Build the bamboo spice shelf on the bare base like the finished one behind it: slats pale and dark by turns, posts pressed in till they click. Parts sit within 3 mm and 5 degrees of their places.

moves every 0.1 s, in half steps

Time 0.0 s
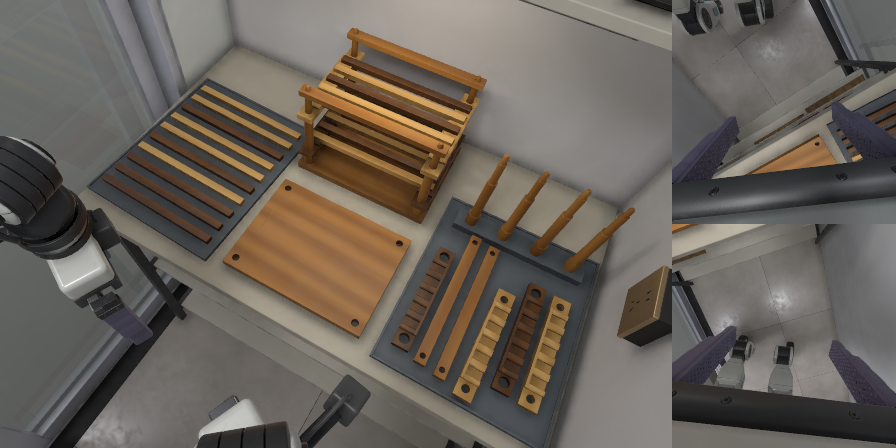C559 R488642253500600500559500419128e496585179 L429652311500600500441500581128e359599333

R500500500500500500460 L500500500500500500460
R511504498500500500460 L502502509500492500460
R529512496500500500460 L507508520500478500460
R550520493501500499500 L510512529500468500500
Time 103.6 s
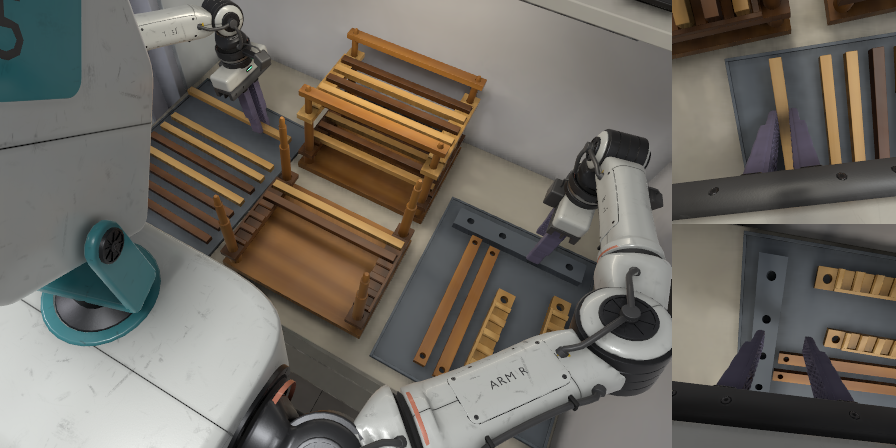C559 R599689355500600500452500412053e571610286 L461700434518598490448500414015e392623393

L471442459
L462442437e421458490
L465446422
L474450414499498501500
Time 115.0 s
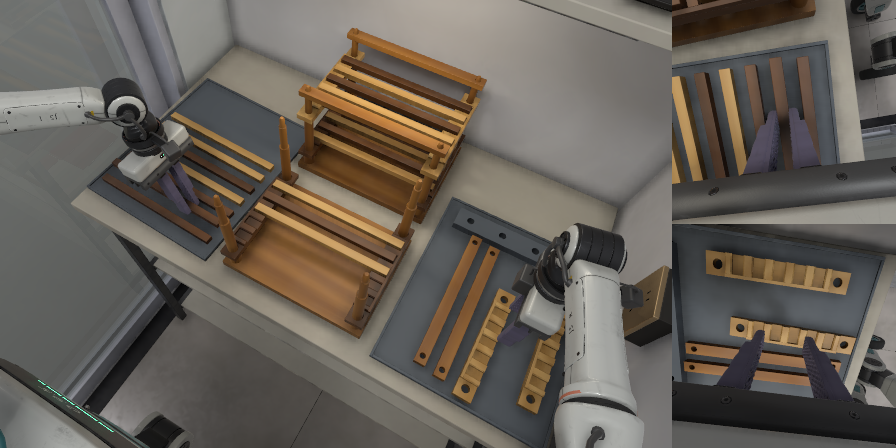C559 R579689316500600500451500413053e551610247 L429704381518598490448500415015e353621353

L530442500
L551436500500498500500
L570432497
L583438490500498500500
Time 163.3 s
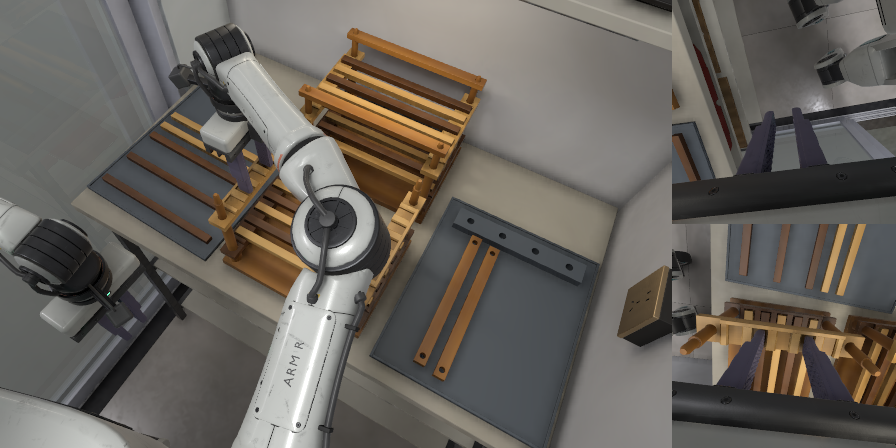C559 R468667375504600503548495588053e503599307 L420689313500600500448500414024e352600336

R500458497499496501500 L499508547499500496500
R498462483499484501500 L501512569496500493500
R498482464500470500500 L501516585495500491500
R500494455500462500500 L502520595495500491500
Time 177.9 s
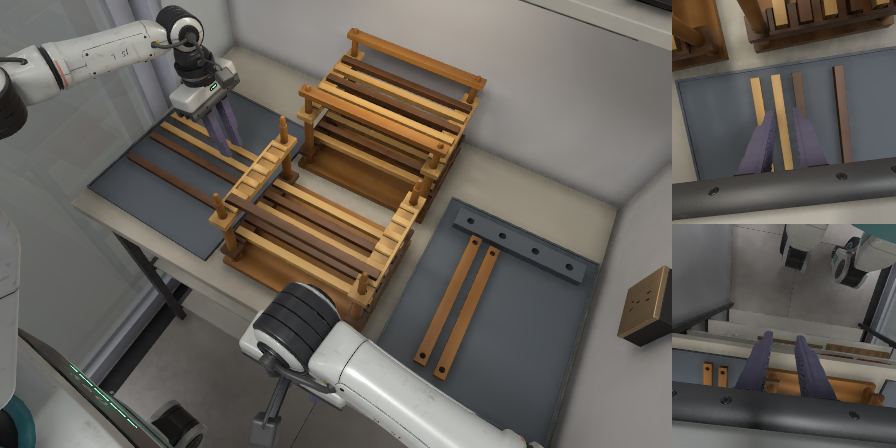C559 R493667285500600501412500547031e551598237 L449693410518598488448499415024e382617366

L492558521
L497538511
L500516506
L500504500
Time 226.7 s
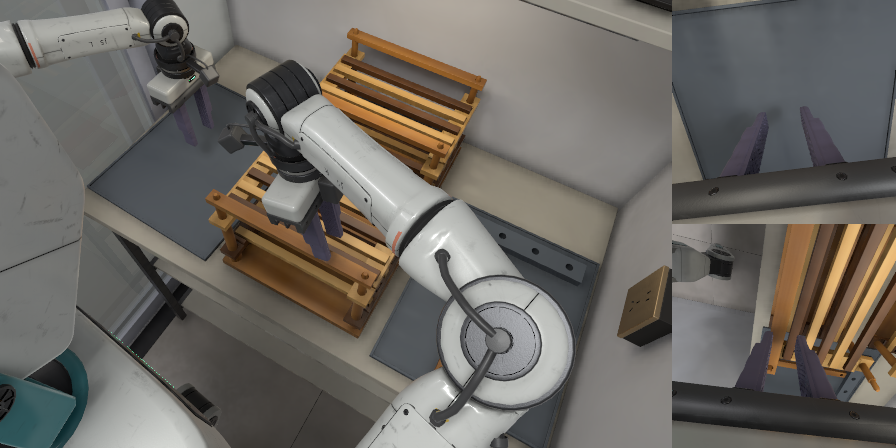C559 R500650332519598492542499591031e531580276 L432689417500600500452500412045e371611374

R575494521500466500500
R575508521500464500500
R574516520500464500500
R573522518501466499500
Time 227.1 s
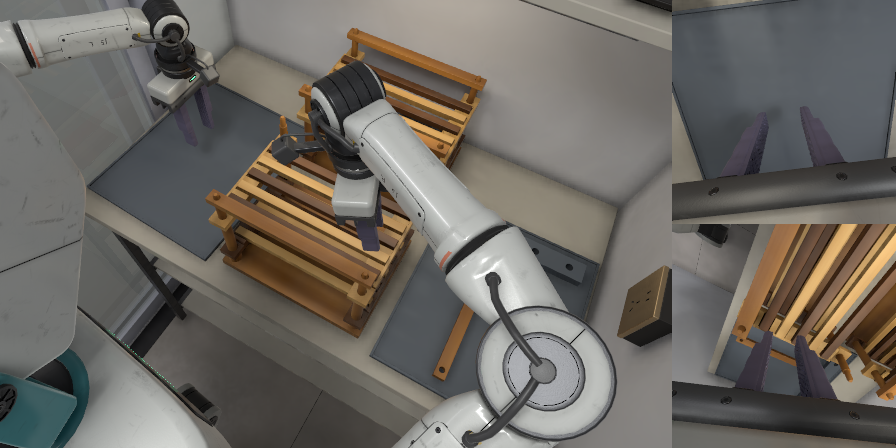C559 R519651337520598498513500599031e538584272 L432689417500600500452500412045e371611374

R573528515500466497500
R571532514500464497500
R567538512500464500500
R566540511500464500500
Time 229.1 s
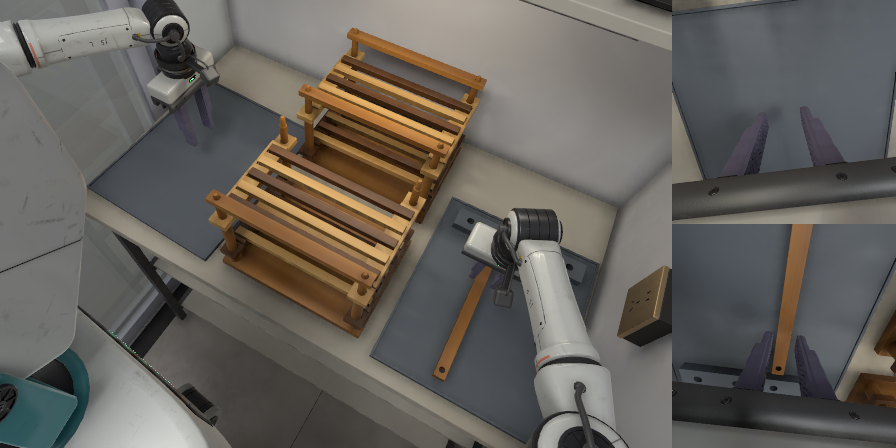C559 R575699343510598518413500549031e557618258 L432689417500600500452500412045e371611374

Re500492500
hold
hold
R500514500
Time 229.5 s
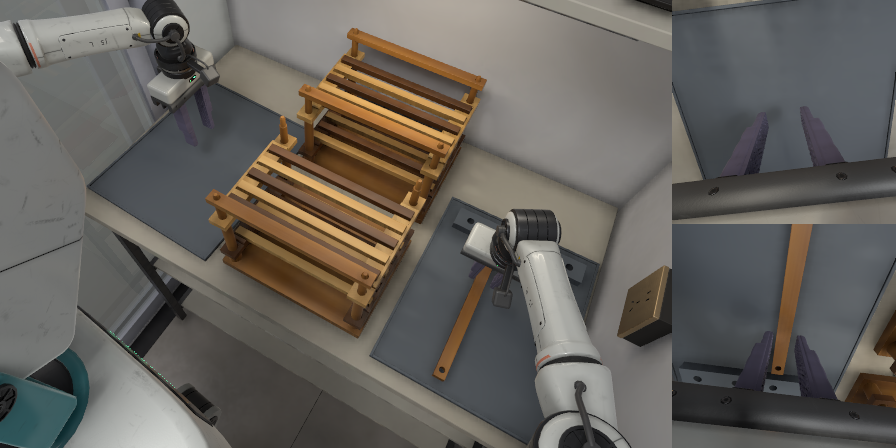C559 R575700343510598519413500548031e557617258 L432689417500600500452500412045e371611374

R500528500
R500532500
R500526500
R500522500
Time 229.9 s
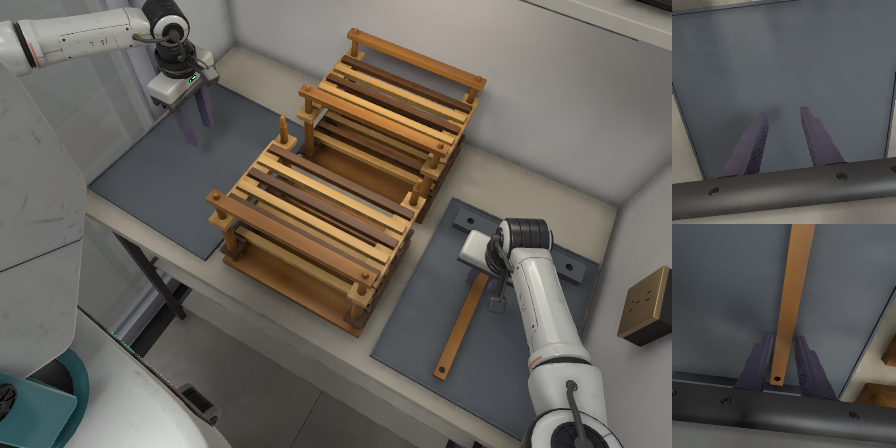C559 R575705343510598518413500549031e557620258 L432689417500600500452500412045e371611374

R500518500
R500512500
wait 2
R500500500500500500469
hold
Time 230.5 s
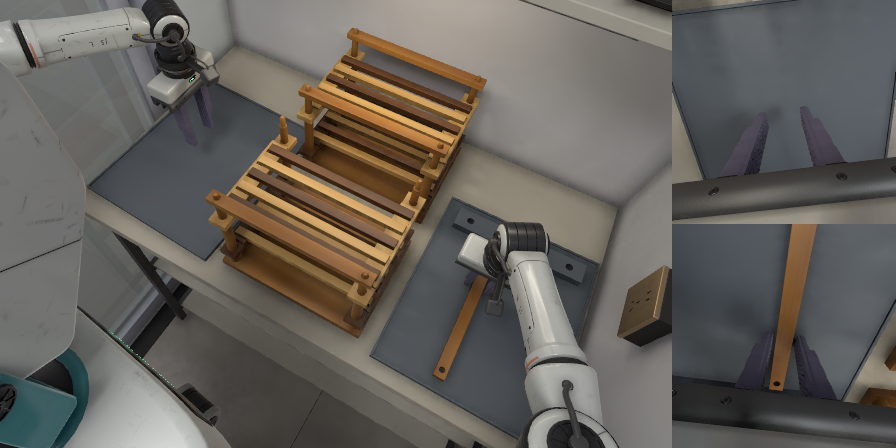C559 R575708343510598519413500548031e556621259 L432689417500600500452500412045e371611374

hold
hold
hold
hold
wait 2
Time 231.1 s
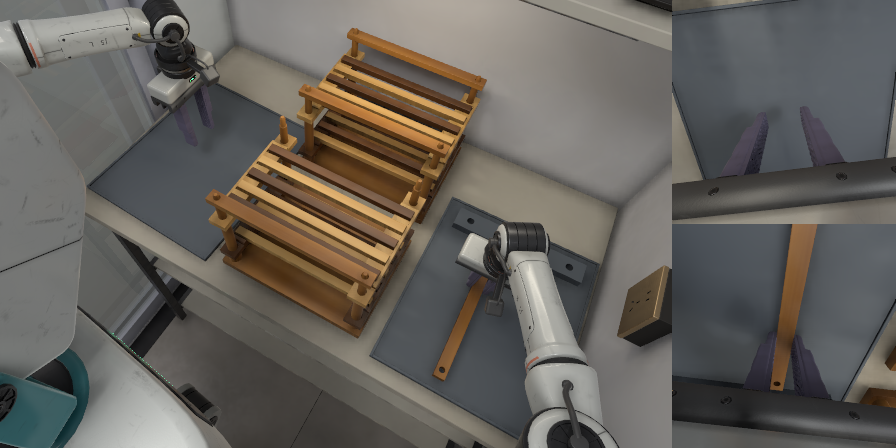C559 R575708343510598519413500549021e556621259 L432689417500600500452500412045e371611374

R500482500
R500462500500502500500
R501446499500512500500
R501440499500522503500
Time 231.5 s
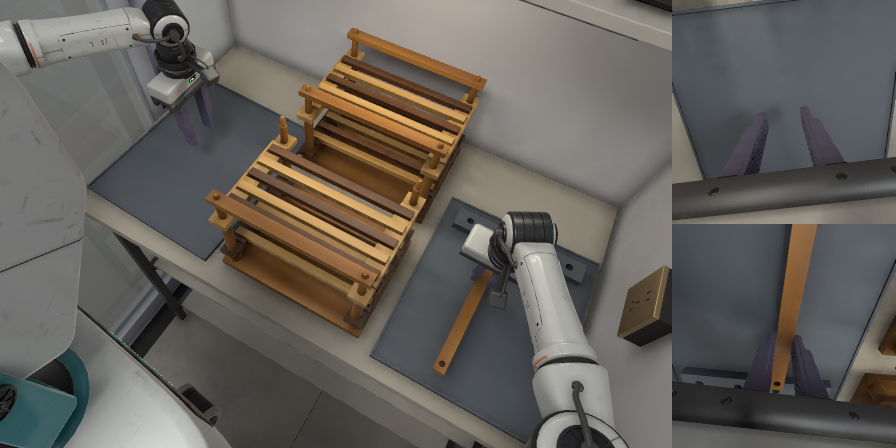C559 R575701343511598518414500552021e557618258 L432689417500600500452500412045e371611374

R506434497500530503500
R507432496500534500500
R504430496500536500500
R502430496500536500500
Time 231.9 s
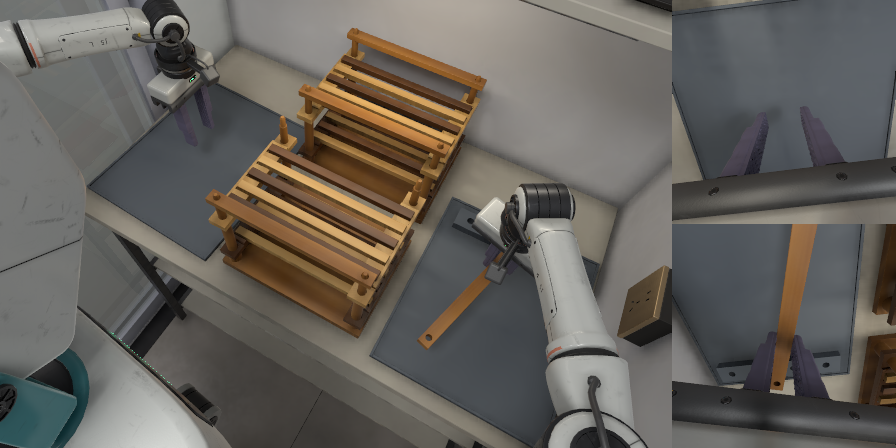C559 R576686342514598516430499571021e557611257 L432689417500600500452500412045e371611374

R499430496499534501500
R495430497499534501500
R490430498501536501500e488458508
R485430498501536501500
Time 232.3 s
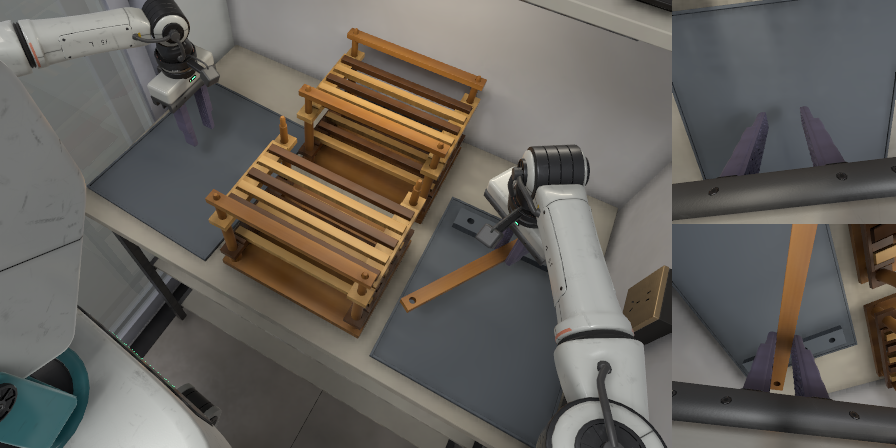C559 R575668341518598512455498589021e555603259 L432689417500600500452500412045e371611374

R479434497500534500500
R473438500500534500500
R466440504500536500500
R459442505500536500500
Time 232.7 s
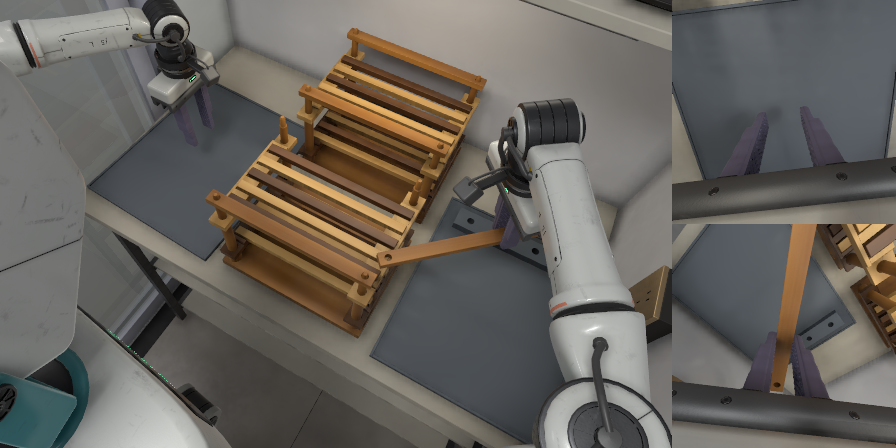C559 R568655341520598507481497598021e551595261 L432689417500600500452500412045e371611374

R454448506500534500500
R449454506501534501500
R443462508501536501500
R440468511500536500500
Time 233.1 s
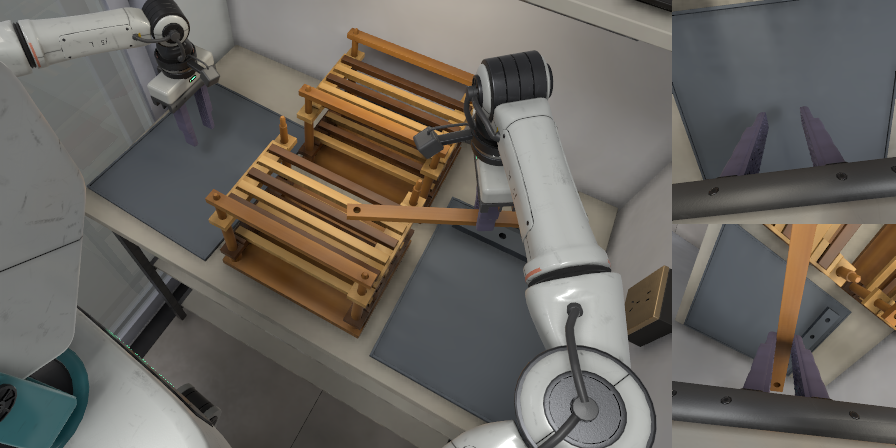C559 R556645343521598502508496600021e546589266 L432689417500600500452500412045e371611374

R437476514500536500500
R437482514501534499500
R448490511500526500500
R463496509501518501500
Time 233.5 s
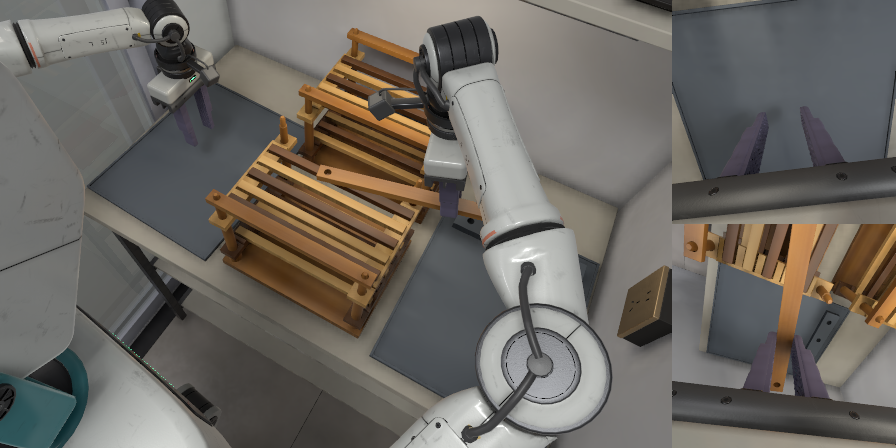C559 R545642345522598498528496596021e539586273 L432689417500600500452500412045e371611374

R483500505501510501500
R496500501
hold
hold
R500500500 B502500505
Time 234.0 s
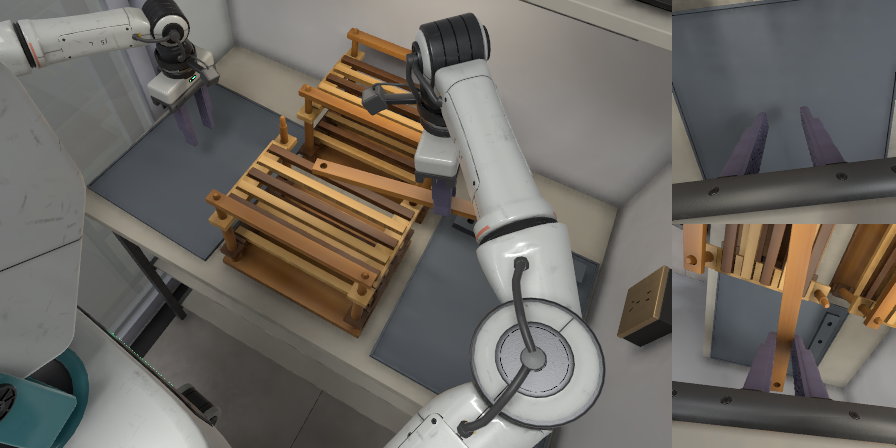C559 R543642346521598497533495594021e538585274 L432689417500600500452500412045e371611374

B507500519
R499500501 B514500536
L497502503 B518501544
R498500504 B516501538
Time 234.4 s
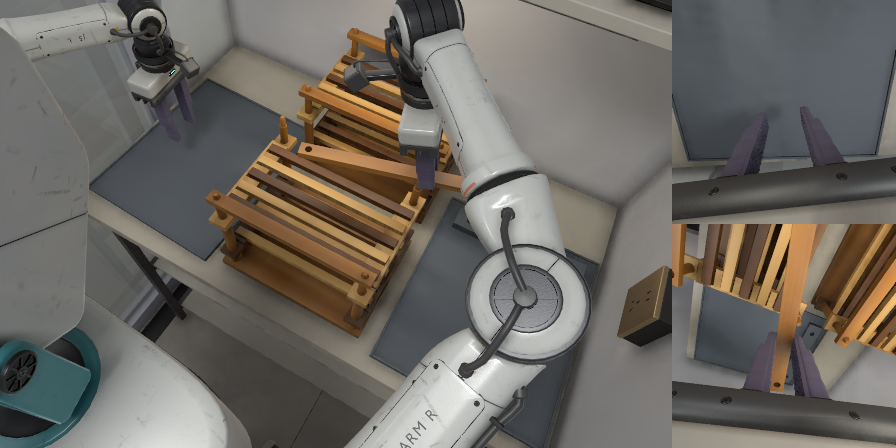C559 R536642360521598499524495597021e538585288 L420689421500600500460500408045e363611372

B509500522
hold
R503500495 L503498497
L503500500
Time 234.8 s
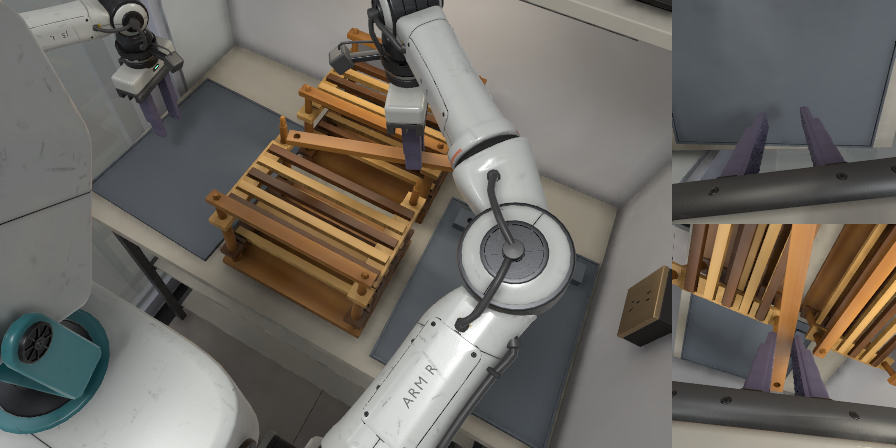C559 R533642367522598500520496598021e538585294 L414689422500600500464500407045e360611372

hold
hold
hold
R497500500500502500500
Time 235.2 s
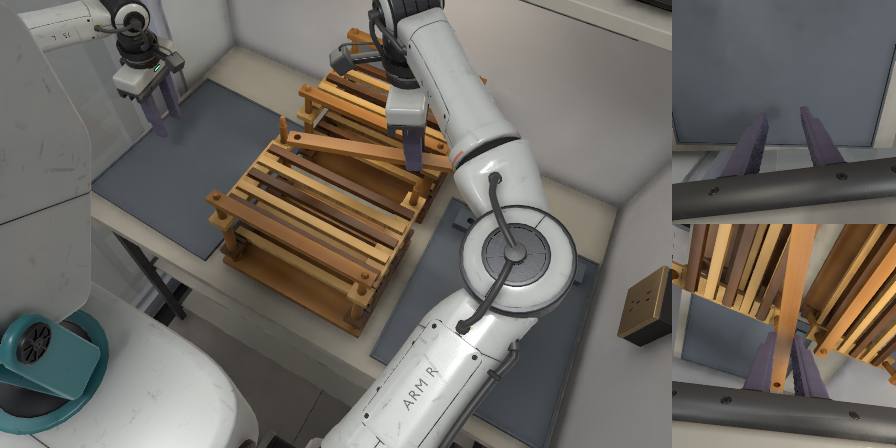C559 R533642366521598500520495598021e538585294 L415689422500600500463500407045e360611372

R477500502500512500500
R456502505500522500500
R441510510501528499500
R439520509500532500500
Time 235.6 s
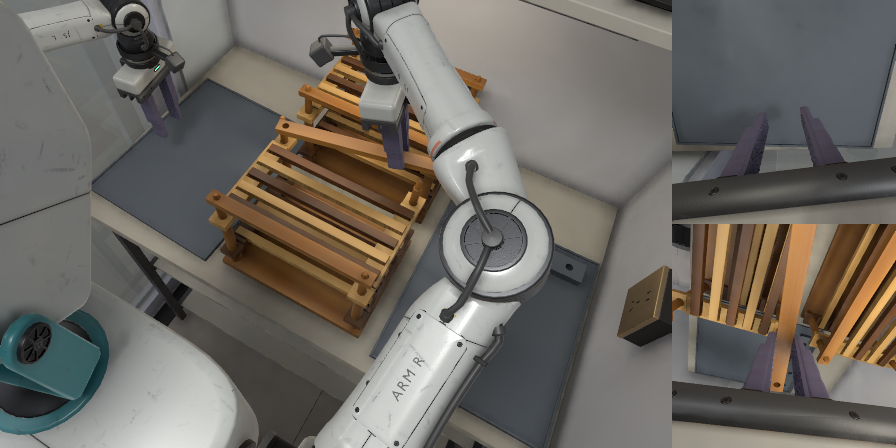C559 R525643367522598498534495594021e533585298 L415689422500600500463500407045e360611372

R453526507500528500500
R471524504501520501500
R487514501501510501500
hold
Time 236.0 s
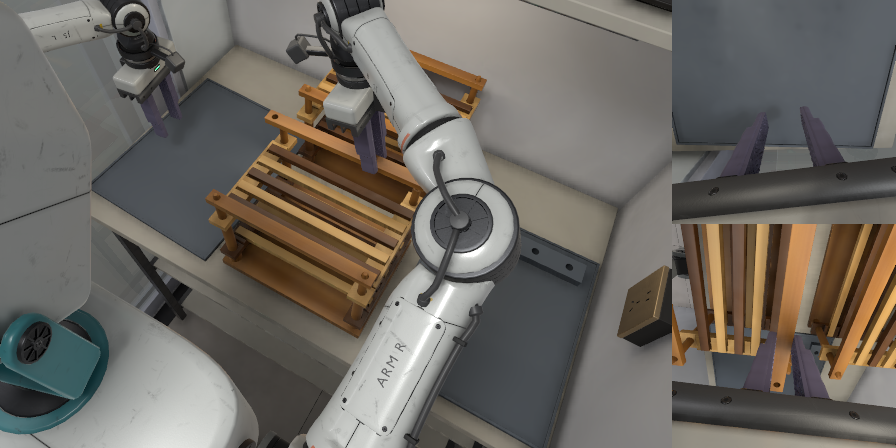C559 R518647368521598495548495587021e529587302 L415689422500600500463500407045e360611372

hold
hold
R509502513
R516504526
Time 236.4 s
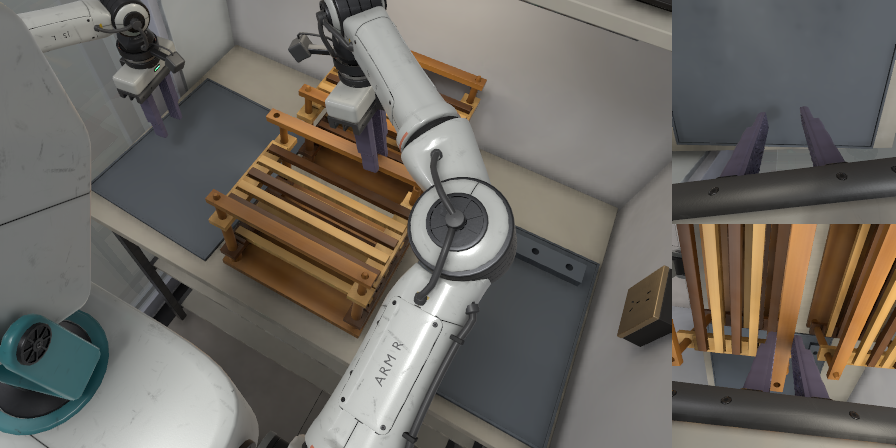C559 R519648370520598494548495587021e529588302 L415689422500600500463500407045e360611372

R513508523
R509510513
R505510506
R501512501
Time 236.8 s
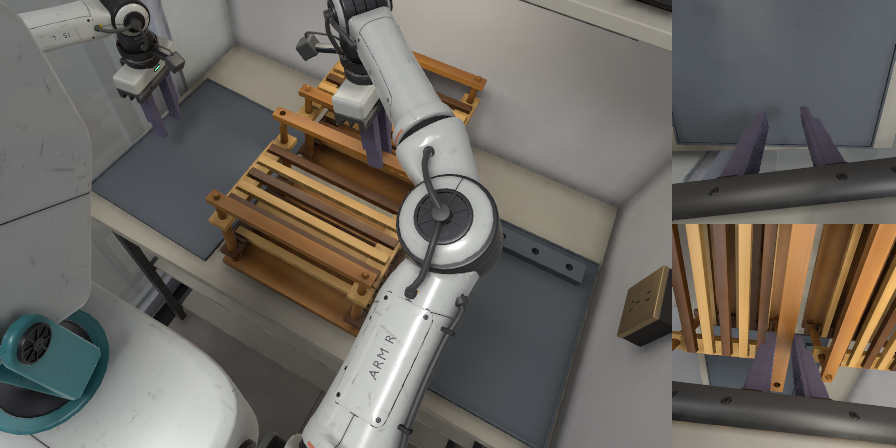C559 R521650373521598494548495587021e527590304 L415689422500600500463500407045e360611372

R499516501
R500516500
R500516500
R501518501
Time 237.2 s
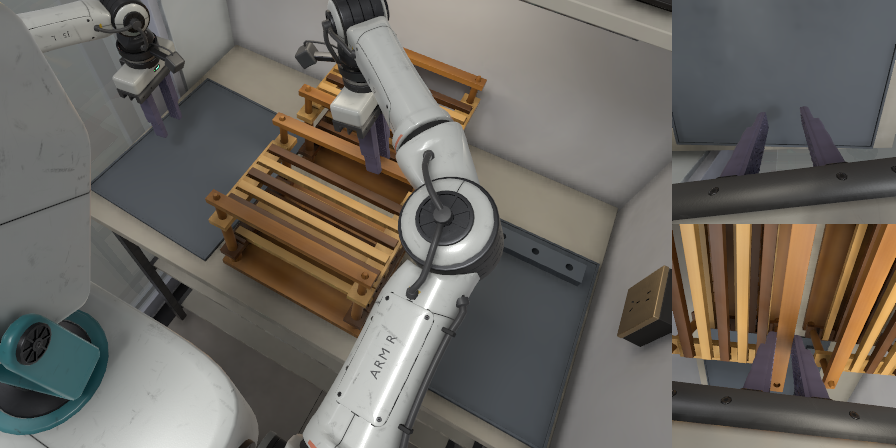C559 R521654373521598494549495587021e527591305 L415689422500600500463500407045e360611372

R501516501
R501514501
R501510501500500497500
hold
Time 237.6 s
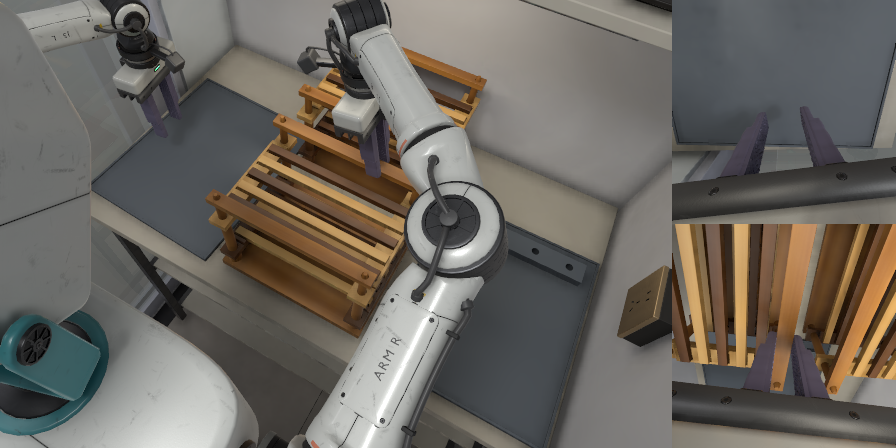C559 R521656373520598495549495587021e529592304 L415689422500600500463500407045e360611372

hold
R500500500500500500500
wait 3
R500500500500500500510
hold
R501502501499500499500
hold
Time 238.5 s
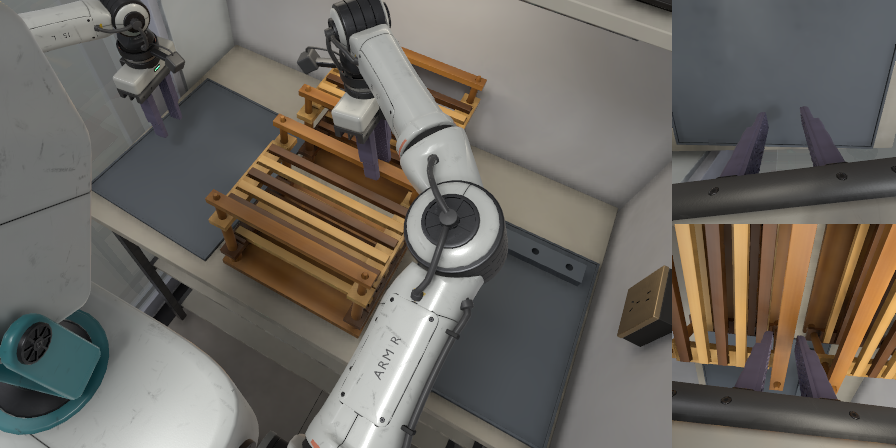C559 R521656373520598494549495587031e529592305 L415689422500600500463500407045e360611372

hold
hold
R503480495
R508460485501500501500
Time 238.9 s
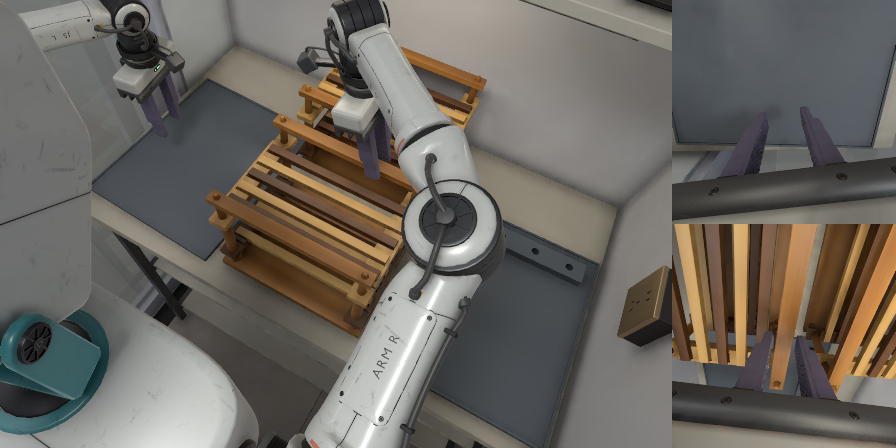C559 R521654372521598494549495587031e528592304 L415689422500600500463500407045e360611372

R529458460501500504500
R553468436502500509500
R573480432502500511500
R584492441502500511514
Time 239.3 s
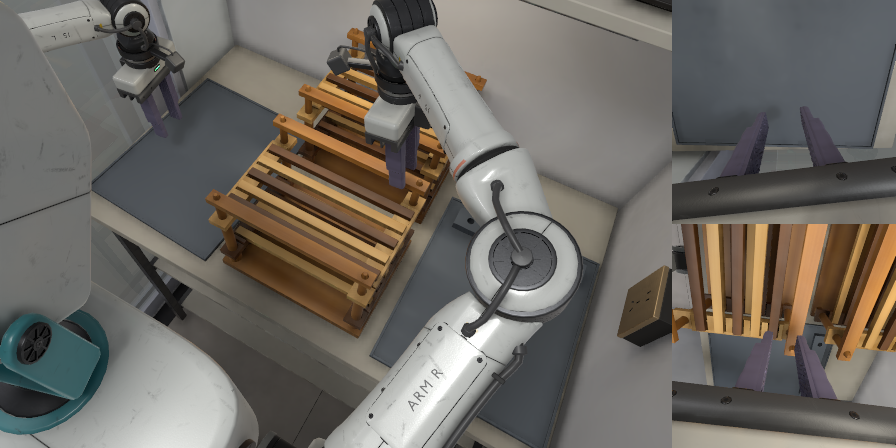C559 R532647361515599496549496587031e542587292 L415689422500600500463500407045e360611372

R589512458501500510500
R591532469501500510500
R587550468501500510500
R577560463504500510500
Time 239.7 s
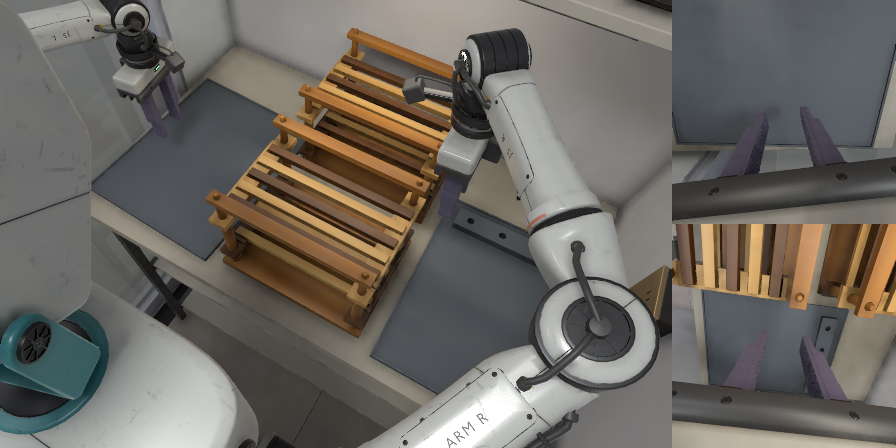C559 R551653353507600498549498587045e554593280 L415689422500600500463500407045e360611372

R565560455502500509500
R554556452501500507500
R537542464503500506500
R524526476501500504500
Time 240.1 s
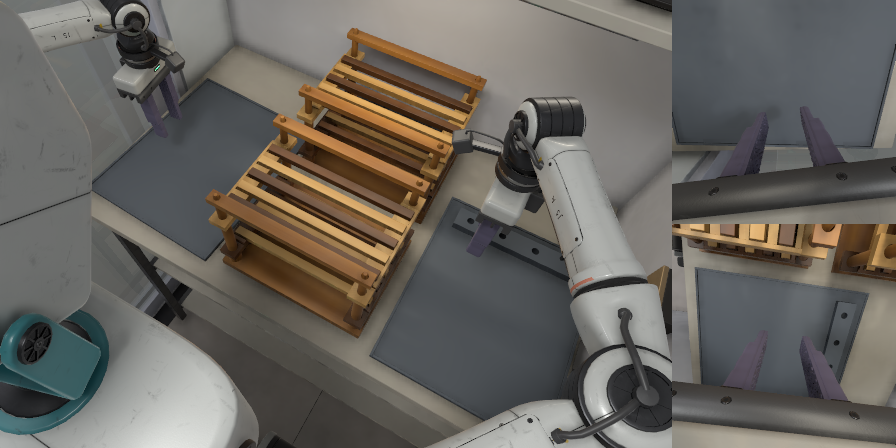C559 R563665343501600500549500587045e562600268 L415689422500600500463500407045e360611372

R511512488
R503504497500500500500
R500500500
hold
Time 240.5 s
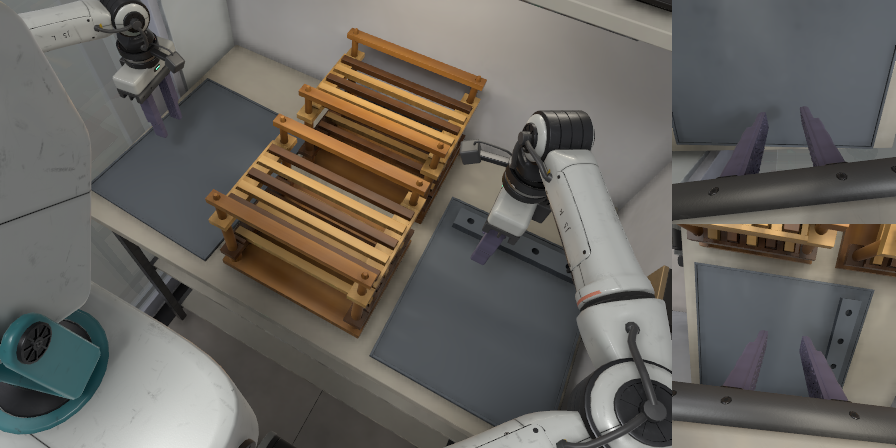C559 R564667342500600500549500587045e563601267 L415689422500600500463500407045e360611372

hold
hold
hold
hold
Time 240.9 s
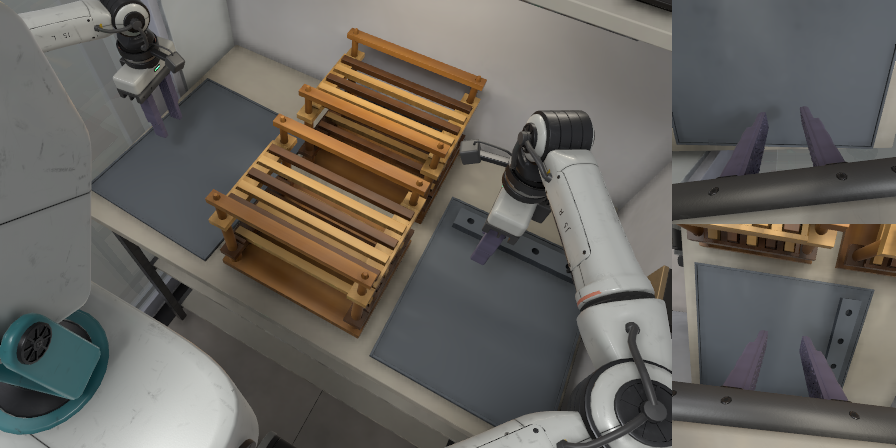C559 R564667342500600500549500587045e563601267 L415689422500600500463500407045e360611372

hold
hold
hold
hold
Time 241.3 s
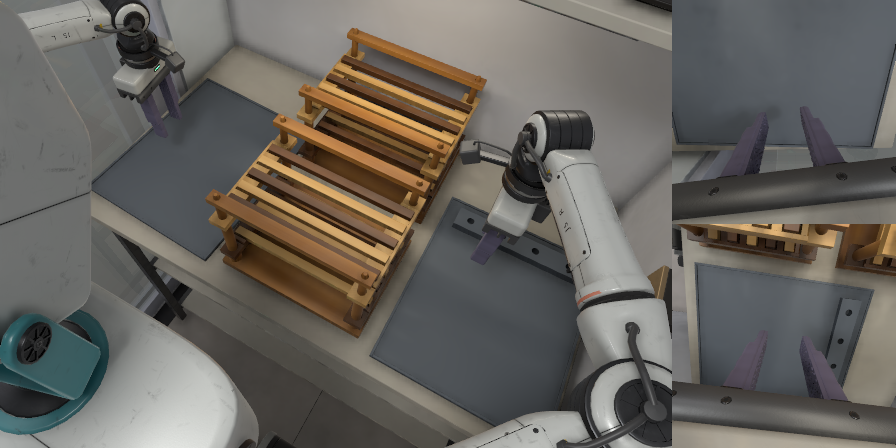C559 R564667342500600500549500587045e563601267 L415689422500600500463500407045e360611372

done
